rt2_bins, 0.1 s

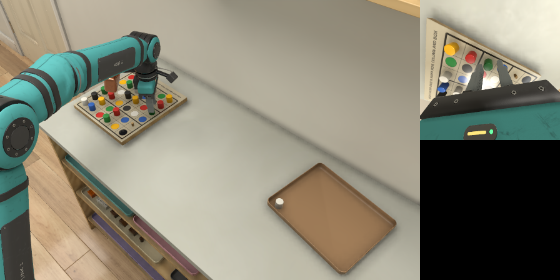R 610 530 63, 0 0 -100, -48 -88 0, 30. Camera 364 -394 886, 31 61 -73, 89 -45 0

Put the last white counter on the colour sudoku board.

0 135 110 130 128 128 128 185
